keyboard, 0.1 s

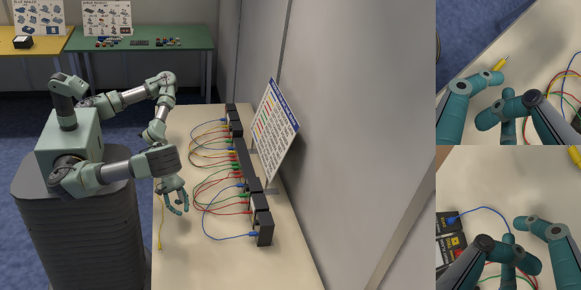R -92 1020 924, 41 77 -49, -48 64 60, 24, tips 0 29 102, 14 8 146, -14 8 146. L -234 1054 1323, -1 82 57, -1 -57 82, 23, tips 0 -29 102, 14 -7 146, -13 -8 147. Base. Camera 1127, 2 60 80, 100 -4 0

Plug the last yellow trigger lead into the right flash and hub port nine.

R> a13 f3 s7 i1 e4 L> f1 s2
